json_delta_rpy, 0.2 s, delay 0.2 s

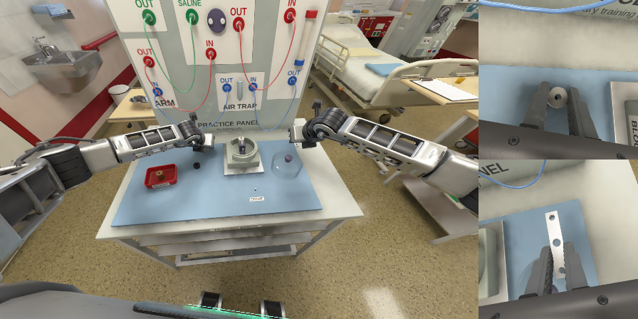R 596 -155 129, 60 12 -79, 20 -98 0, 15. L 616 211 46, 59 1 -81, 1 -100 0, 23. Base. Head 6 48. Camera 118 8 533, 66 7 -75, 11 -99 0

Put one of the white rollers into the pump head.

{"right": {"grip": 0.00}, "left": {"position": {"x": -0.5, "y": -1.2, "z": 14.0}, "grip": 0.00}}
